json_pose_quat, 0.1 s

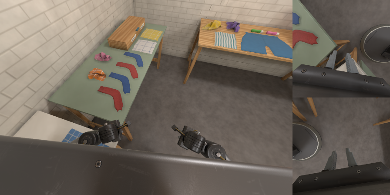R 314 -192 901, 38 0 -93, 87 -34 36, 29. L 311 192 902, 37 0 -93, -87 -34 -35, 29. Base. Head 6 57. Camera 120 7 1597, 54 5 -84, 10 -99 0
{"right": {"position": [0.314, -0.192, 0.901], "rotation": [0.113, 0.802, 0.565, 0.157], "gripper": 0.029}, "left": {"position": [0.311, 0.192, 0.902], "rotation": [0.110, -0.804, 0.563, -0.156], "gripper": 0.029}, "base": [0.000, 0.000, 0.000], "head": [0.100, 0.999]}

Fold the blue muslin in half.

{"base": [0.000, 0.000, 0.108], "head": [0.101, 0.999]}
